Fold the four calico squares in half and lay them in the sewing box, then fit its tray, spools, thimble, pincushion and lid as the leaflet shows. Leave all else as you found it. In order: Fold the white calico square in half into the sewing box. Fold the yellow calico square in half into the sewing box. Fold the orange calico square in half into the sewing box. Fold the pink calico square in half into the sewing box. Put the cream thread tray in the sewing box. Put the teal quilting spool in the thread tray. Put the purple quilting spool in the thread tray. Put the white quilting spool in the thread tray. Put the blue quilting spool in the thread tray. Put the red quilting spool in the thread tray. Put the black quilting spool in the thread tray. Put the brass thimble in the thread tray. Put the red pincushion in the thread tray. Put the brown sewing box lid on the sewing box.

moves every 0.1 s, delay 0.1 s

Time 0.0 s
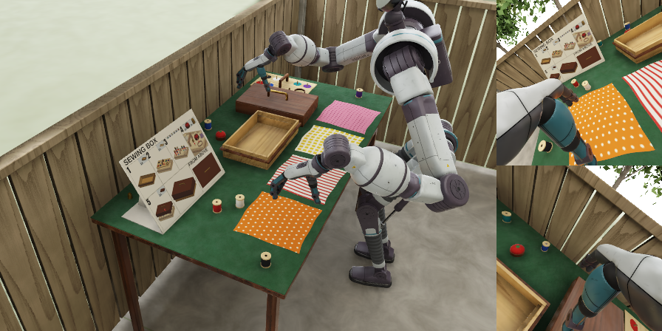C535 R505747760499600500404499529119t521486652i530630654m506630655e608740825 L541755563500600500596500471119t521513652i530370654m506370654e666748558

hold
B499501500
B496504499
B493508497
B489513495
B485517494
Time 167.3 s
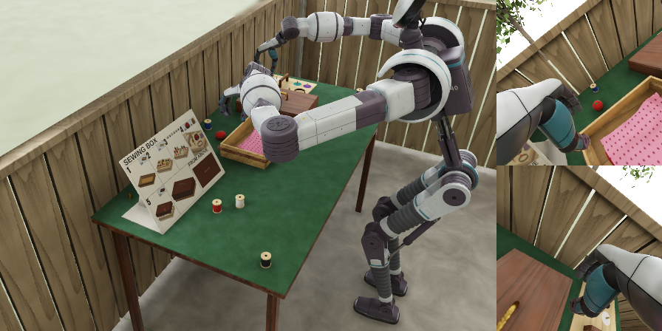C535 R523747817500600500412500547050t521523653i530593655m506593655e660691809 L487744681499600500580501441056t521480653i530404655m506404655e523690552

R528505535e527496504 L515501463500505499500
R529508534e526497503 L514503461500504499500
R528507533500501500500e524497502 L513503460499504499500
R525507531 L512503460499505499500
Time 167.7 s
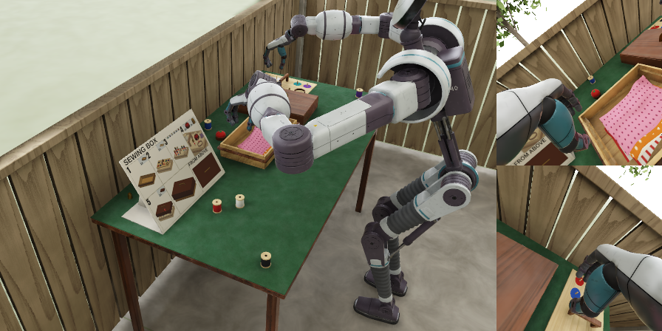C535 R535749832500600500412500547050t521523653i530593655m506593655e672690811 L494744664499600501576501435056t521480653i530404655m506404655e532688535

R522510527 L511504460500505499500
R518510522 L510503460500504499500
R514511517 L509503460500504500500
R511512514 L507504461500505500500
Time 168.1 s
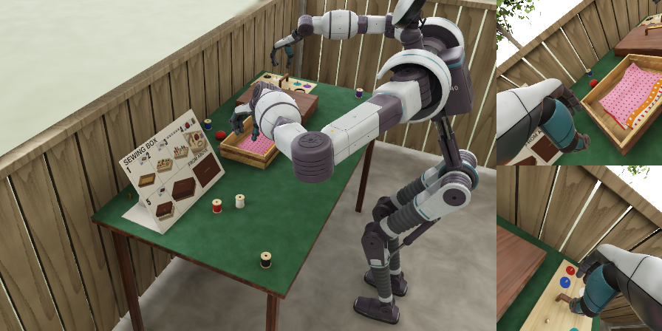C535 R544753843500600500412500548050t521523653i530593655m506593655e680690811 L499746647500600500571500430056t521480653i530404655m506404655e543684518

R509513512 L506505462500505499500
R508515511500501500500 L505506461499505499500
R506517509 L504506461499505499500
R505516506 L503505466500504499500
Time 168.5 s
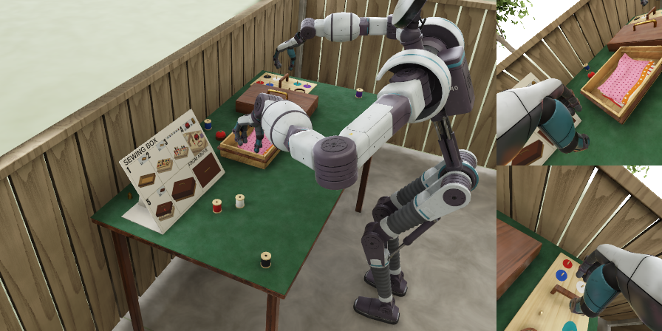C535 R548758848500600500412500548050t521523653i530593655m506593655e682691811 L501748632500600500567500425056t521480653i530404655m506404655e557679505

R503514504 L502504472500503500500
R501509502 L500503480500502500500
R500506501 L500502488500502499500
hold
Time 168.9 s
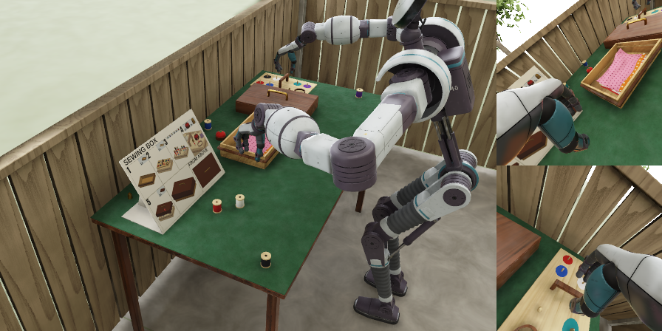C535 R549764850500600500413500549050t521523653i530593655m506593655e682693811 L502749619500600500562500422056t521480653i530404655m506404655e567675498

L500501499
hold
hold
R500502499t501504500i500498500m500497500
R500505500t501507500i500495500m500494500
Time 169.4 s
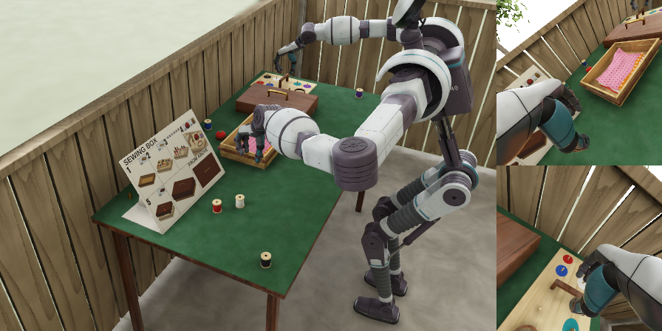C535 R549765850500600500413500549049t521523653i530593655m506593655e682693811 L502750619500600500562500421056t521480653i530404655m506404655e568674497

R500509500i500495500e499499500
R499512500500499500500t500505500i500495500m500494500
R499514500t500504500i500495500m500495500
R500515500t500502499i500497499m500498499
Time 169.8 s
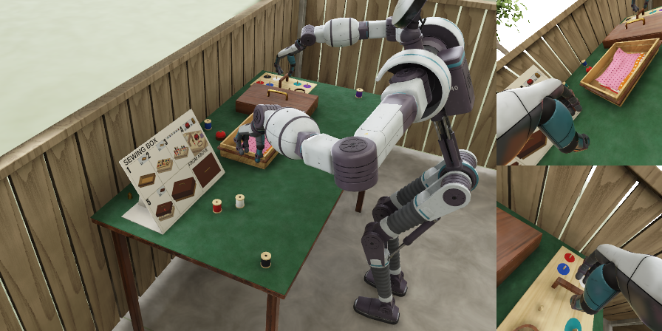C535 R549769849500600500412500548035t522531653i530587655m506586655e682693811 L502750619500600500562500421056t521480653i530404655m506404655e568674497

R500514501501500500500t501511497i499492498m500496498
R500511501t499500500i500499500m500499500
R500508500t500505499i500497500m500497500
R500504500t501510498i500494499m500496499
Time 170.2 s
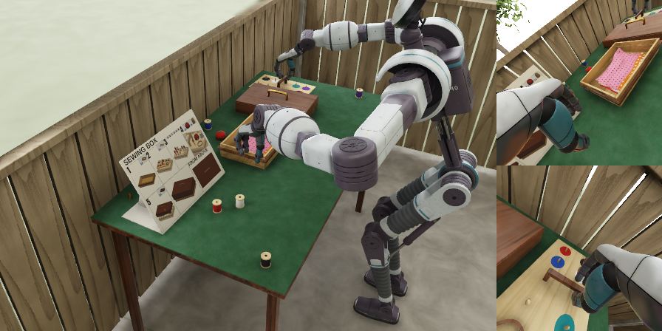C535 R548775850500600500412500548026t522536652i530582654m506583654e680695810 L502750619500600500562500421056t521480653i530404655m506404655e568674497

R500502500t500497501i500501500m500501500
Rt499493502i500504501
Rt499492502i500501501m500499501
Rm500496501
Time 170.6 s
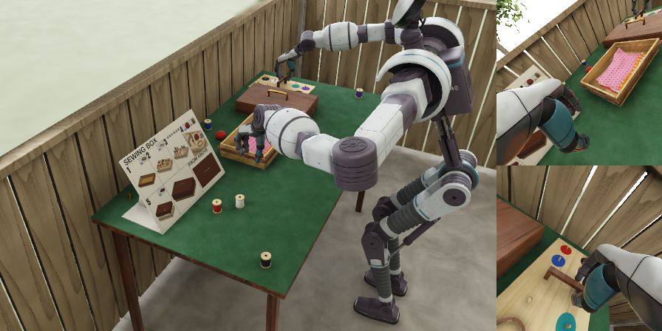C535 R548775850500600500412500548027t521534653i530582654m506582654e680696810 L502750619500600500562500421056t521480653i530404655m506404655e568674497

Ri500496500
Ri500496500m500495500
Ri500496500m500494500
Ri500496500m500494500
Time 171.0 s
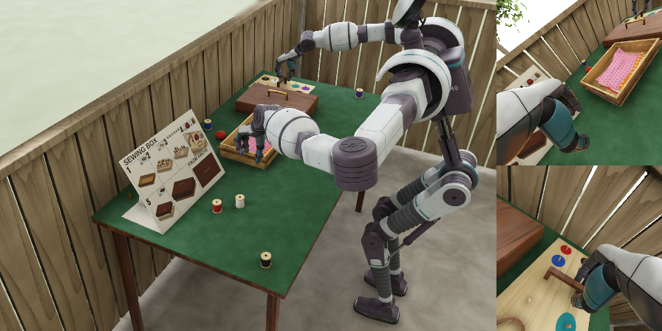C535 R548775850500600500412500548023t521533653i530577654m506576655e680696810 L502750619500600500562500421056t521480653i530404655m506404655e568674497

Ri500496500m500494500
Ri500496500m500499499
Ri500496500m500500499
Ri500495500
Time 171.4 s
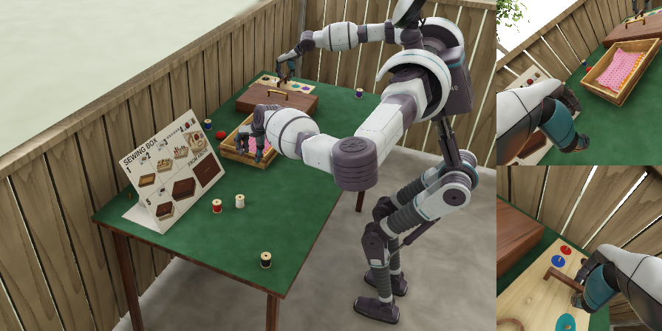C535 R548775850500600500412500548019t521533653i530573655m506573655e680696810 L502750619500600500562500421056t521480653i530404655m506404655e568674497

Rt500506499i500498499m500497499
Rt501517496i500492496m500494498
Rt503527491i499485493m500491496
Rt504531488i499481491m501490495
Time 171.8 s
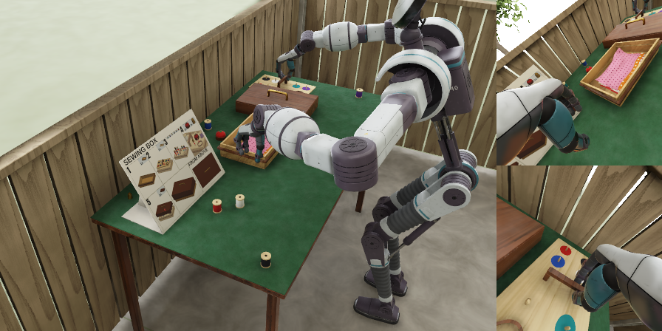C535 R548776850500600500412500548009t522540652i530570653m506570654e680696810 L502750619500600500562500421056t521480653i530404655m506404655e568674497

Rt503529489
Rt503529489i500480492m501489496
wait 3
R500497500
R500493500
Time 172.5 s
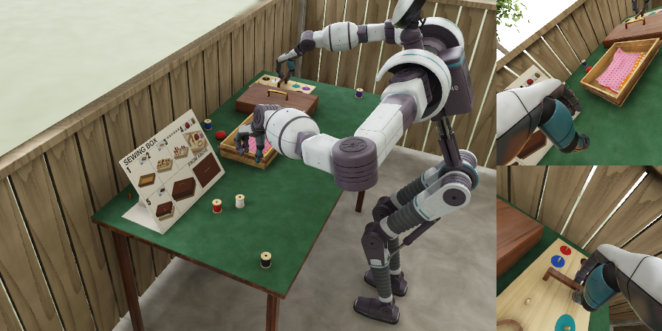C535 R548775850500600500412500548008t522540652i531569654m506569654e680696810 L502750619500600500562500421056t521480653i530404655m506404655e568674497

R500486500
R499480500499499500500
R499475500
R500474500500499500500
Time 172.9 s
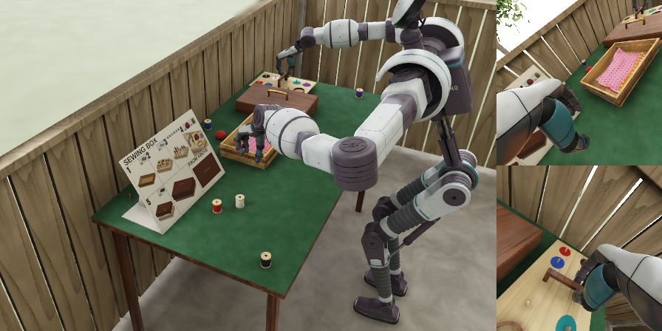C535 R548769850500600500412500547008t522540652i531568654m506569654e681695810 L502750619500600500562500421056t521480653i530404655m506404655e568674497

R501475499500498500500
R501475498499498500500e503489502 L500500500
R501474498499498500500
R502474498
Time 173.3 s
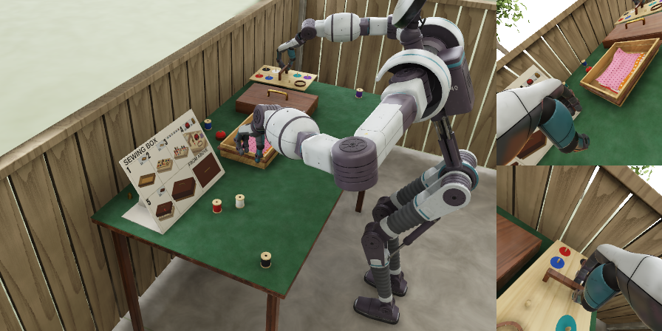C535 R549759849500600500411500545008t522540652i531568654m506569654e683691811 L502750619500600500562500421056t521480653i530404655m506404655e568675497

R502475498500498500500
R502475497
R502477497499498500500
R502481497
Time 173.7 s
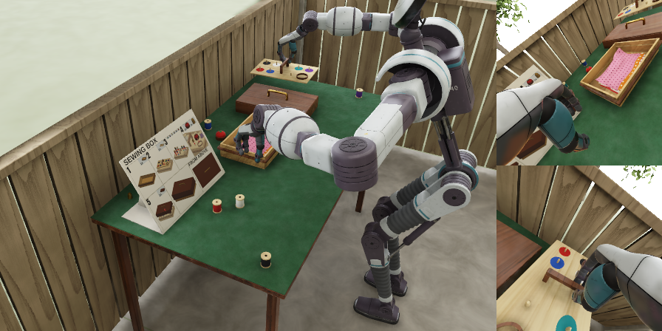C535 R550748848500600501410500543008t522540652i531568654m506569654e685688812 L502750619500600500562500421056t521480653i530404655m506404655e568675497

R502488498
R501493499
R501496500
hold
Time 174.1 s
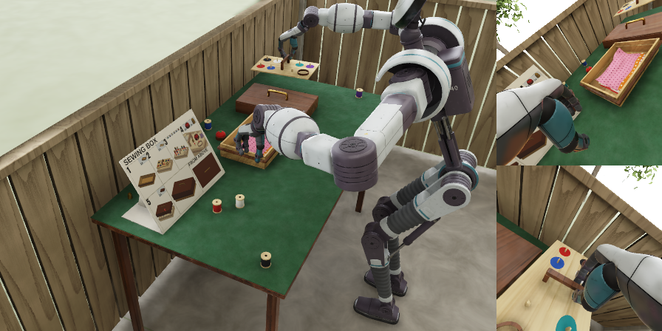C535 R550744848500600500409500542008t522540652i531568654m506569654e686686812 L502750619500600500562500421056t521480653i530404655m506404655e568675497

hold
hold
R498498495499498500500
R496498489499496500500
